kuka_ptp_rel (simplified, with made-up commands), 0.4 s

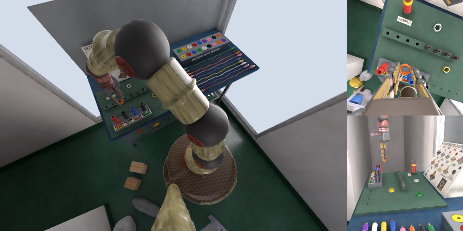R joints -25 17 26 88 0 47 3, 569 253 1026, 1 1 -100, 38 -92 0, 30. Torso joints 268. Camera 30 166 1736, 36 -20 -91, -48 -88 0

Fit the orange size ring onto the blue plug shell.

PTP_REL {A1 1.56, A2 -7.76, A3 2.34, A4 8.76, A5 0.06, A6 -3.21, A7 -2.51}
GRIP(21.1)
